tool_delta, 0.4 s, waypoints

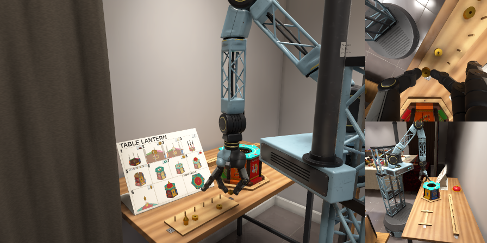R 187 497 968, 0 100 0, -93 0 37, 19, tips 0 -23 175, 30 105 172, 0 19 177, -30 103 173. Base. Camera 1377, 0 21 98, 100 2 0

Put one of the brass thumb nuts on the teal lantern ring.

R476497407500499452485t500506498i500503498m500489497r500504497 B500500500
